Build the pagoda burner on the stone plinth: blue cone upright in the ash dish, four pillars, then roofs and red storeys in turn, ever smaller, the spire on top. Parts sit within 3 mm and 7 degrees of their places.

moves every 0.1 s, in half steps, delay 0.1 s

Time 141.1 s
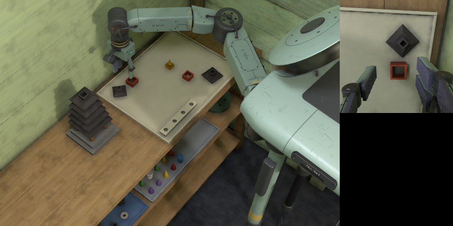C554 R457846551500600500420500560054e548790549

R519550531
R510536518
R505524509
R503512503
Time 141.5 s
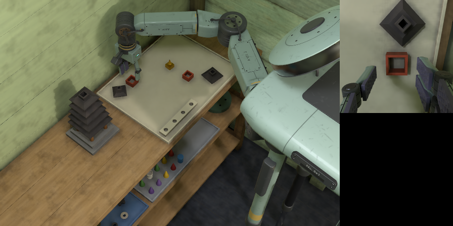C554 R461856556500600500420500559054e551794550

R501504502
R500502500
hold
hold
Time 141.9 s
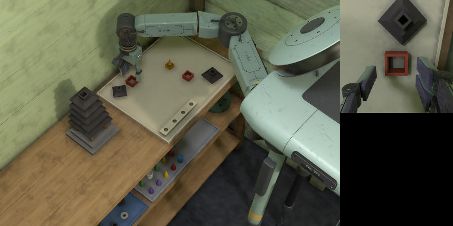C554 R461857557500600500420500559054e551795550

R499512498
R499524498
R499534498
R500536500500500500478
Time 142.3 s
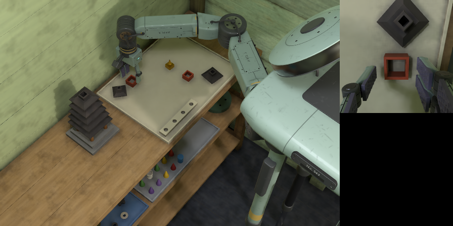C554 R461861556500600500420500559054e551797550

R500530500
R500520500
hold
R500502500
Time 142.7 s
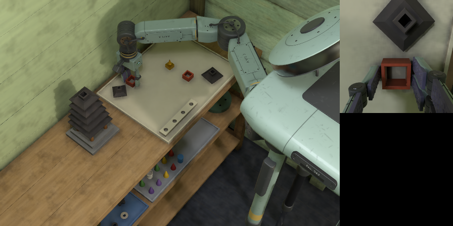C554 R461865556500600500420500559036e550799550

R500500500500500500464
hold
hold
hold
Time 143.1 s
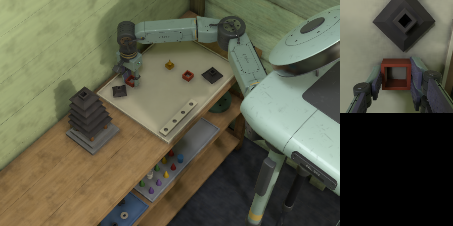C554 R460865556500600500420500559035e550799550

R500498500
R500488500
R499472498
R496448493
R490430482
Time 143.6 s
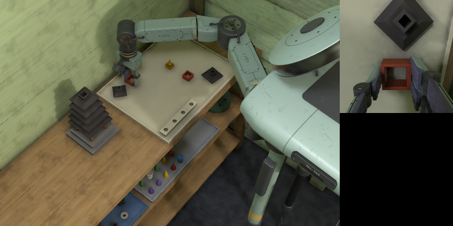C554 R460862556500600500420500559035e550796550

R479416466
R469416448500502500500
R464418439
R464418436500502500500
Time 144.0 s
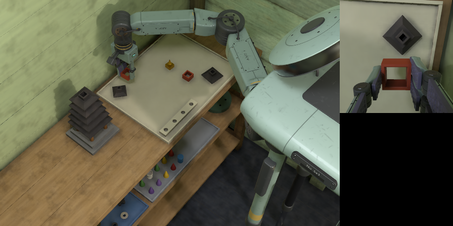C554 R456845548500600500420500560035e545787548

R463418435500502500500
R463420435
R461420436500502500500
R461420436500504500500
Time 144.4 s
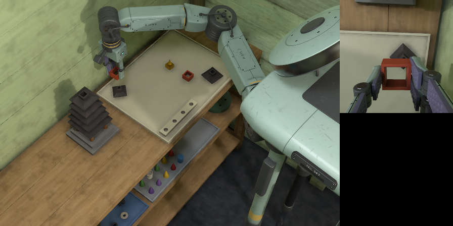C554 R448827534500600500421500561035e536778542

R461420433
R459422430500502500500
R455434425500502500500
R454450421500502500500
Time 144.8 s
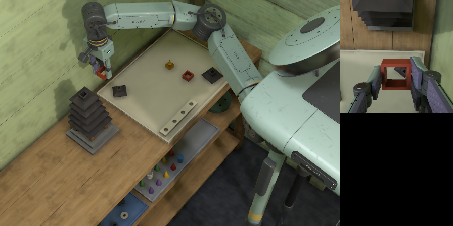C554 R439811520500600500422500563035e524770533

R454468418500502500500
R457482424500504500500
R465496440
R474502457
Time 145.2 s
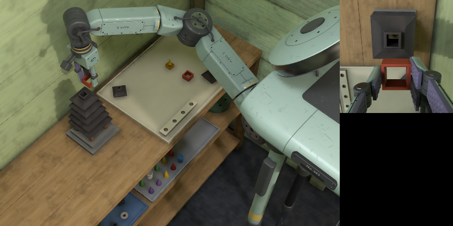C554 R430804504501600500423500564035e513767523

R484508475
R492510488
R496508495
hold
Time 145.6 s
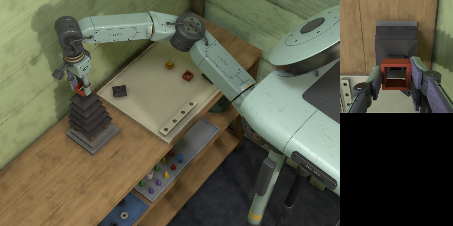C554 R427806499500600500423500564035e511768521

hold
hold
R500508500
R500516500
R500520500
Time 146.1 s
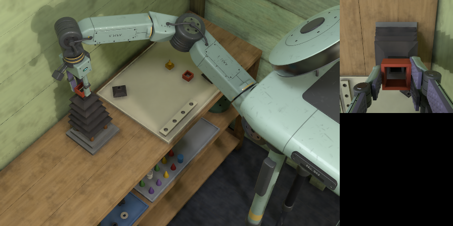C554 R427807499500600500423500564035e511769522

R500518500
R501516502
R501516502
R500514500
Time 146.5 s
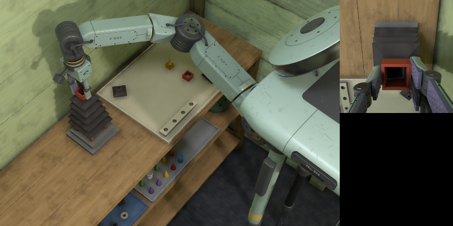C554 R427811499500600500423500564035e512770523

R500510500
R500506500
hold
hold
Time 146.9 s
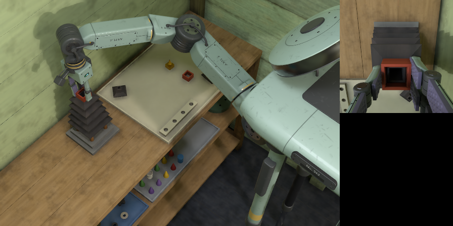C554 R427813499500600500423500564035e512771523

R500500500500500500512
hold
hold
hold
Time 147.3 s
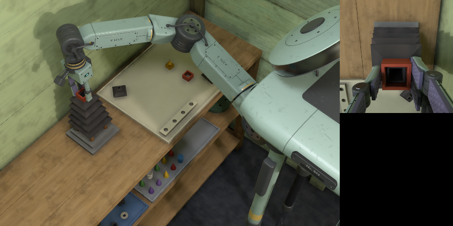C554 R427813499500600500423500564044e512771523

R500498500
R500488500
R501476502
R508466504
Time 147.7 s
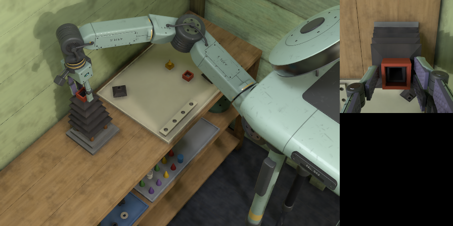C554 R427811499500600500423500564047e512770523

R519462510
R543470526500502500500
R568484540500504500493
R585498551
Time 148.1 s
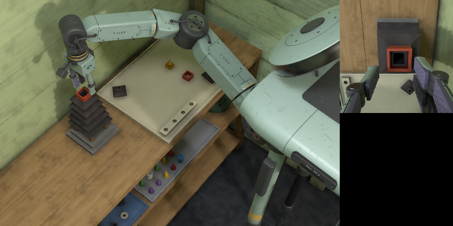C554 R433805502500600500424500565047e520767528

R592508553499504498500
R593524554499504498500
R590536550499504498500e589524553
R588542551499504498500
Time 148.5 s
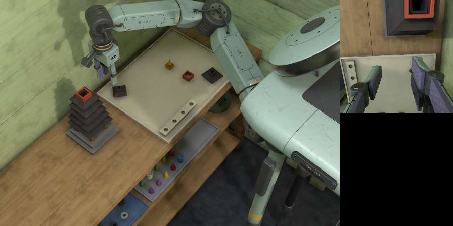C554 R452808513500600500426499567040e539768540

R588544551499504498500
R587544550499504498500
R587544550500504497500
R588544551500504497500
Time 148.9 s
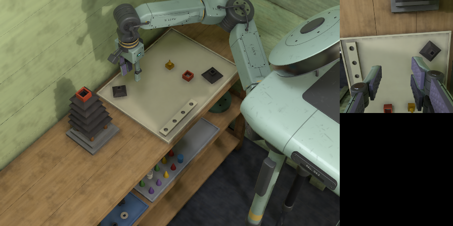C554 R470817524500600500428500569040e559774547

R588542551500504500500
R585542548500504500500
R587542550499504498500
R587544550499504498500
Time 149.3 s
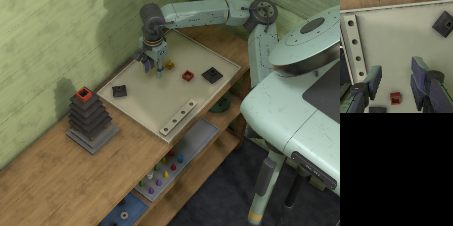C554 R489826534499600500430499571040e579781550

R584542549499504498500
R588544551502504499500
R585542548502504499500
R587542550502506499500
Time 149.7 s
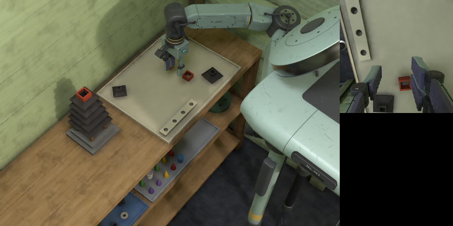C554 R507835545499600500432499573040e599788547

R588544551
R587544550499504498500
R584542549499504498500
R577540545500504500500
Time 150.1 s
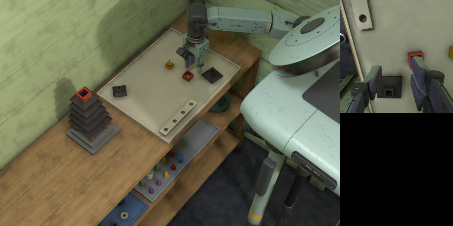C554 R525844555500600500434500575040e615794540

R566536538
R551532530502502499500
R535528520
R520522512
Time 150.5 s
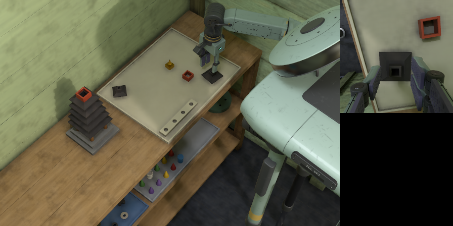C554 R538851563500600500436500577040e624799535

R508516506
hold
R500502500
hold
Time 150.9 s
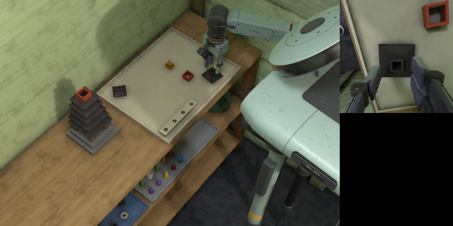C554 R539854564500600500436500577040e625800535

hold
R500510500
R500522500
R500530500e498522501
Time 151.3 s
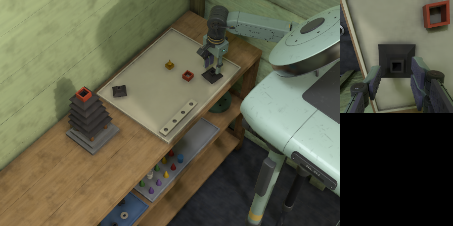C554 R539856564500600500436500577040e625801535

R500530500500500500478
R500524500
R500518500
hold
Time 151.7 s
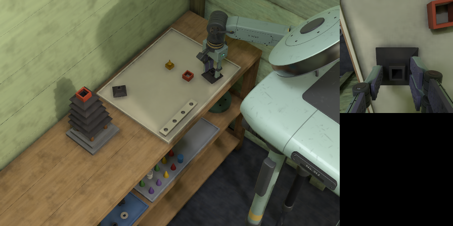C554 R539861564500600500436500577030e625804534

R500502500
hold
R500500500500500500490
R500500500500500500490
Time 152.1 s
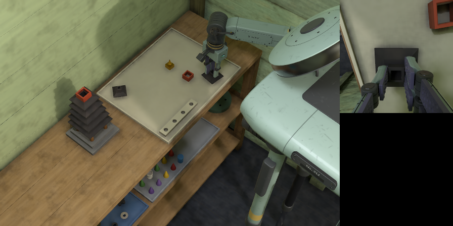C554 R539862564500600500436500577022e625804534

R500500500500500500490
hold
R500492500
R497480500
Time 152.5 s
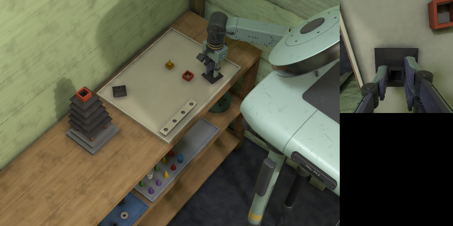C554 R539861564500600500436500577021e625804534

R485466492
R463456479500498500500
R439450465
R423448455500496500500
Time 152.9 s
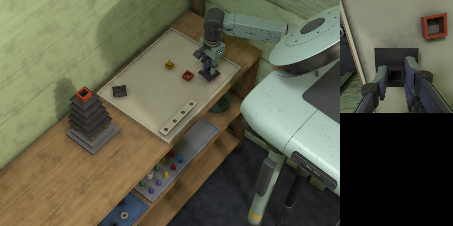C554 R533853560500600500435500576021e620799538

R413448450
R413450450499496498500
R411450447497496500500
R411450447498496501500
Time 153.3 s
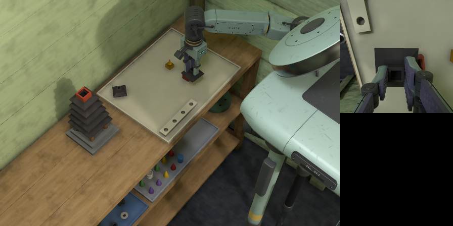C554 R514842549501600500433501574021e603792546

R413450450501496502500
R412448449501496502500
R413450450498496501500
R412448449498496501500
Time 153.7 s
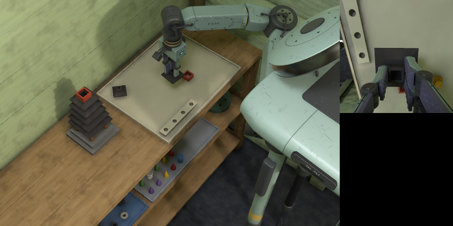C554 R496831538500600500431500572021e584784550

R413450450500496500500
R411448447500496500500
R412450449500496500500
R413450450500496503500
